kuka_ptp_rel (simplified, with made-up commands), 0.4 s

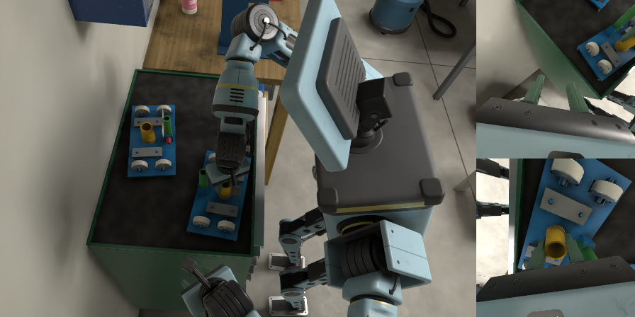R joints 145 8 -118 112 -64 60 150, 370 -4 61, 2 -1 -100, 88 47 1, 36. L joints 140 81 -110 128 102 -60 -6, 425 282 124, 35 -44 -83, -79 -61 -1, 44. Torso joints 458. Base. Camera 381 518 1023, -4 -54 -84, -100 -4 7

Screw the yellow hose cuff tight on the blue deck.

R: PTP_REL {A1 0.24, A2 0.22, A3 0.44, A4 -0.08, A5 0.37, A6 0.52, A7 -0.68}
R: GRIP(52.4)
L: PTP_REL {A1 -0.06, A2 0.04, A3 -0.05, A4 -0.02, A5 -0.01, A6 0.05, A7 -0.07}
